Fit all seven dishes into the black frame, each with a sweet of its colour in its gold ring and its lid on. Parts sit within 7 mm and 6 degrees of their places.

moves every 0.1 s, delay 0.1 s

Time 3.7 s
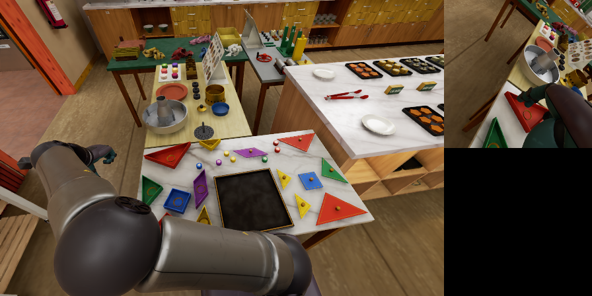C550 R395635340500600500485500599096t515488623i524605624m506606625r489539571l478538564e470556262

R502500499t500508501i500489501m500492500r501501495l500501495
R506504496500498500500t500512501i500485501m500488500
R511511492499495500500t500512501i500486500m500488500
R519521485497489500500t500512500i500489500m500488500
R527531480496484499500t500513500i500488500m500488500
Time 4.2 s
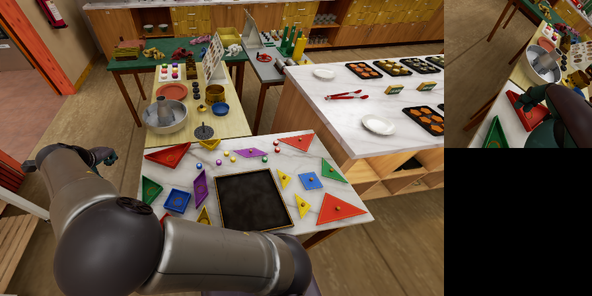C550 R398638338501600499479501598074t515501624i524589625m506593625r490540566l478539559e472553261

R532538475495481499500t500513500i500487500m500488500
R535542473495479498500t500512500i500488500m501488500
R536543472495478498500t500511500i500488500m501488500
R537543472495477498500t500510500i500489500m500488500
R537543471495477497500t500509500i500495500m500488500
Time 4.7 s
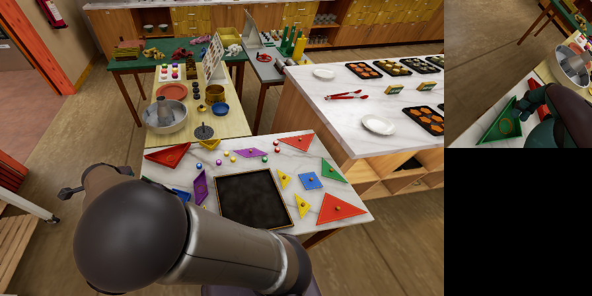C550 R413657327505600492450509586037t515519624i524570626m507574625r490540566l478539559e480546265

R536544471495477497500t500508500i500496500m500495500
R535545472496477497500t500503500m500496500
R533546474496478497500t500504500
R528546477496479496500t500504499i499497499m500496499
R521544482497482496500t500501500i500500499m500499500
